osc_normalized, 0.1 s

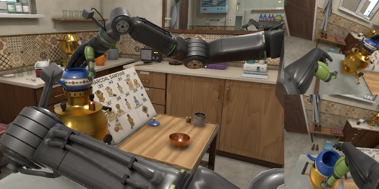R 703 -7 1111, 22 37 -90, 88 -48 2, 96, tips 15 -22 117, 21 116 118, 3 116 120, -12 117 115, -28 114 95. L 593 296 1034, 7 -81 -58, -100 -9 0, 24, tips 15 -20 124, 15 -74 125, 7 -44 74, -10 -40 66, -22 -39 59. Base. Camera 250 688 1279, 30 -91 -28, -95 -32 0

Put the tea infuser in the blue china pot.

[0.002, -0.008, 0.135, 0.000, 0.000, 0.000, -1.00, 0.000, 0.000, 0.000, 0.000, 0.000, 0.000, 0.000, 0.000, 0.000, 0.000, 0.000, 0.000, 0.000, 0.000, 0.000, 0.000, -0.002, 0.000, 0.000, 0.000, 0.000, 0.49, 0.000, 0.000, 0.000, 0.000, 0.000, 0.000, 0.000, 0.000, 0.000, 0.000, 0.000, 0.000, 0.000, 0.000, 0.000, 0.000, 0.000, 0.000]
